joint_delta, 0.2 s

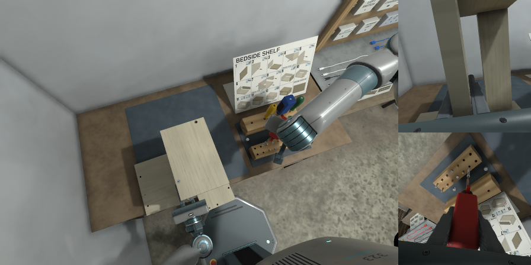R joints 87 29 -106 138 65 -107 160, 456 -193 1119, 31 -36 -88, 76 65 0, 42. L joints -2 46 -71 124 98 76 101, 424 220 1030, 100 2 1, 2 -100 0, 18. Torso joints 929. Base. Camera 292 183 1810, 33 -11 -94, -31 -95 0

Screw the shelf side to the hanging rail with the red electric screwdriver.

R501499501500502499501490 L499501501506511500492482 B500500500
